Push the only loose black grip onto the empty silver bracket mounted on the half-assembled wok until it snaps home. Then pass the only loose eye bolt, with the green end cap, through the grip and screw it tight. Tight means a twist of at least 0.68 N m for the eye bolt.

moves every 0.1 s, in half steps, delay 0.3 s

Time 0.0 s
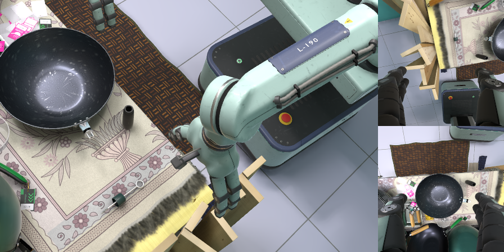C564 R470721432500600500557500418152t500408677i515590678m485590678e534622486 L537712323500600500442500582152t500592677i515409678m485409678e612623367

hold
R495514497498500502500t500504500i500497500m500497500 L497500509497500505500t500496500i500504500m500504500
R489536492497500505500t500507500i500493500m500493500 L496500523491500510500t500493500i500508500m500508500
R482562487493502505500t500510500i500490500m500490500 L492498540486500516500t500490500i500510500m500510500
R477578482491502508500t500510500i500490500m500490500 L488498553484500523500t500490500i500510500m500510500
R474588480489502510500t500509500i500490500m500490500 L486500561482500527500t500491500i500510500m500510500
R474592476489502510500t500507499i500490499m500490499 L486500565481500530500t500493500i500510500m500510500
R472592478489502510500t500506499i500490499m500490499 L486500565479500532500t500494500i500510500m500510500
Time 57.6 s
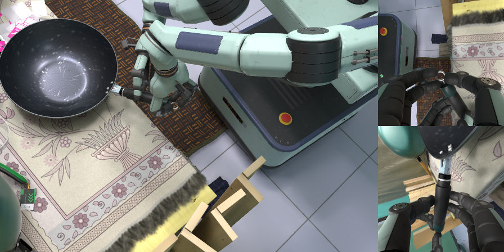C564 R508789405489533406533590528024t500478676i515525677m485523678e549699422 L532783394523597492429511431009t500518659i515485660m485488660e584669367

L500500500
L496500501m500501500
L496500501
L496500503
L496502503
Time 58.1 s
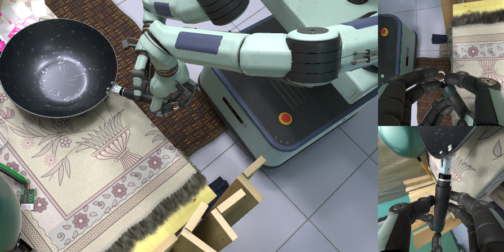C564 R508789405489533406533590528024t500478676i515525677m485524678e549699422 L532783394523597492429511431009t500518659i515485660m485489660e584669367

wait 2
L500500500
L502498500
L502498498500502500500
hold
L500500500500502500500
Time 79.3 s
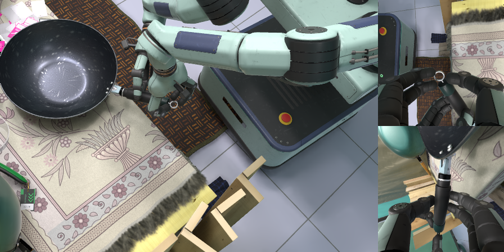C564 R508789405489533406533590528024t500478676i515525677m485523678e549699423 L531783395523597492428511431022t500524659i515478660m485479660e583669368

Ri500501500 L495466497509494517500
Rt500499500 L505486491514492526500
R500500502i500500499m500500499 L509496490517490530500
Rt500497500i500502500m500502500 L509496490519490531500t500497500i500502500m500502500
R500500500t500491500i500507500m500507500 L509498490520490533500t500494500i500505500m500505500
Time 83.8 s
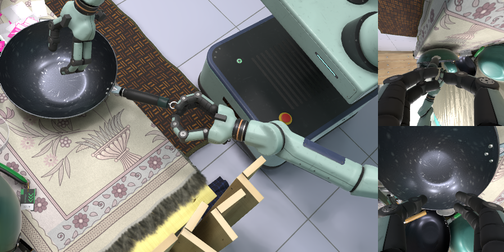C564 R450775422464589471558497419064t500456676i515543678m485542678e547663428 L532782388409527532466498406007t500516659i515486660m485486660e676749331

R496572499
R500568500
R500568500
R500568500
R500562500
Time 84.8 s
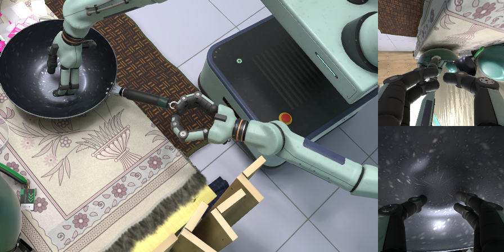C564 R444808422470592477546493411064t500456676i515543678m485542678e534688434 L532782388409527532466498406007t500516659i515486660m485486660e676749331

R502536500i500500501e495530505
R502536500t500498501e493530505
Ri500499502 Le497500494
Rt500497502
hold
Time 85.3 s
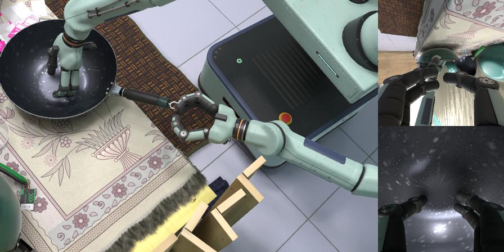C564 R444810422468592477546494411063t500457676i515543677m485542678e534690434 L532782388409527532466497406007t500516659i515486660m485486660e676748332

Rt500497502i500499502
Rt500496502
Ri500499502
Rt500496502i500499503 L498502498
L496502499
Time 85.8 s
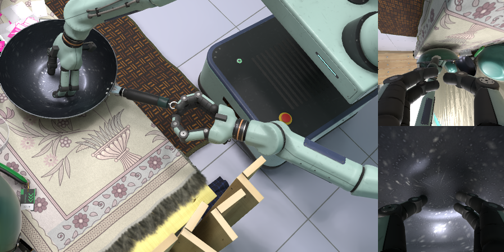C564 R444810422469592477546494411063t500457676i515543677m485542678e535690434 L532782388409527532466497406007t500516659i515486660m485486660e676749331

Rt500496502
hold
R502538500
hold
L490504500
L478508502
Rt500496501i500501501 L473510507
L473510508
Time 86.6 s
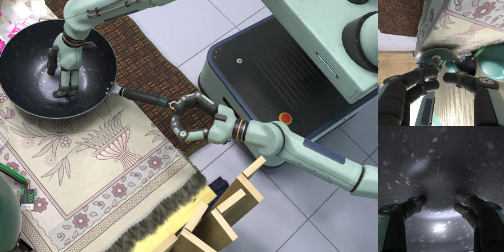C564 R444809422469592477546493411063t500456677i515542678m485542678e535690434 L532782387409527532466497406007t500516659i515486660m485486660e676748331

Rt500495501 L475508508498502500500
L481504505492504501500
Ri500502502 L487496506465510512500
L491488506435518523500
L494484511414526530500
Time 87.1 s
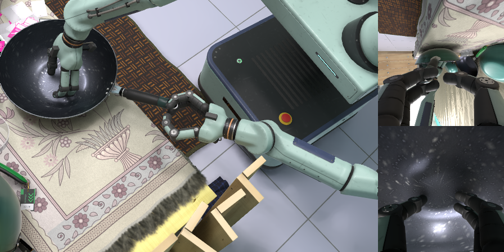C564 R444809421469592477546494411063t500456677i515542678m485542678e535690434 L526784389410527533464496407007t500516659i515486660m485486660e670750332

L496482515404528534500
L499484518402530534500e469454475
Ri500503502 L501488520400530535500i500500501e465448473
L504494522401530537500m500500501e464448478
L504498522403530536500e460448480
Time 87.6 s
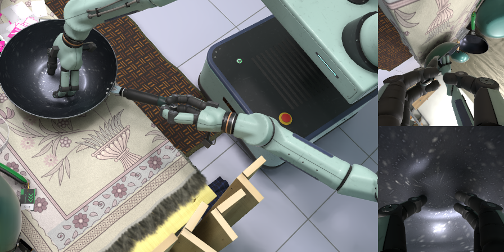C564 R444809421469592477546494411063t500456677i515542678m485542678e535690434 L525779392410527533458431441007t500516659i515486659m485486660e664744328

L506504521402530534500e455446483
L506508521400530535500e447440484
Ri500504502 L505514519400532535500e440436490
R502538502 L507516517400532535500i500499501e432432495
L508520513400530535500e427432502
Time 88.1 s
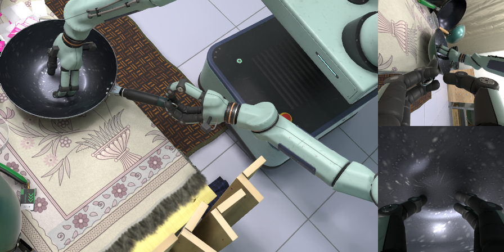C564 R444809421469592477546494411063t500456677i515542678m485542678e535690434 L526778398409527532484407533007t500516659i515487660m485487660e654729322

Rt500495501 L508524511402530534500m500499500e424434508
L507526505402530534500e425438514
L504526501400530535500
Ri500505502 L503526495400530535500
L502526489400530535500
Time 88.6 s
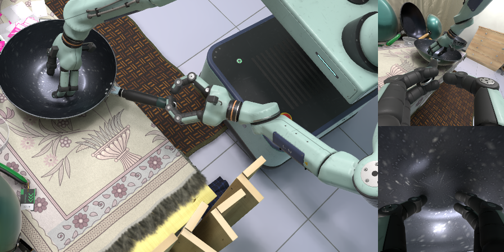C564 R443809421468592477545493411063t500456677i515542678m485542678e535690434 L529782402409527533526473593007t500516659i515486661m485486661e636712321

L500522486400530535500
L497520484400530535500i500500499
L495518481400530535500e436458541
R507538503499500496500t500494502 L492514479400528535500e436460545
Ri500506502 L490508477400528535500
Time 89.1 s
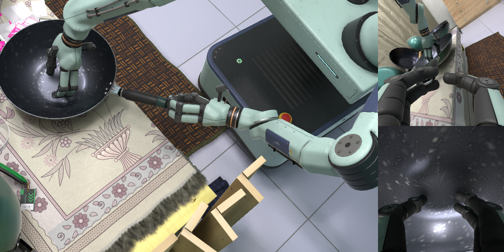C564 R443809421468592477546493411063t500456676i515542678m485542678e534690434 L530788400410527533542566562007t500516659i515486661m485486660e618700328

L490504477400528535500
Rt500494501 L488498478400530535500
L488496478400530535500
Rt500493501 L487490482401528537500
L488486486401528537500e451466561
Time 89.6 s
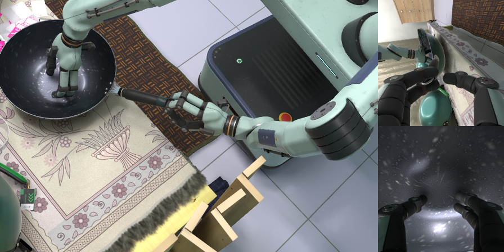C564 R443809421469592477546494411063t500457677i515542678m485542678e534691434 L528790394410527533518594472007t500516659i515486660m485486660e602690339

L488484490400528535500
L489482494402528534500
Ri500507501 L491488495431520525500
L496496499469508511500i500499501
hold
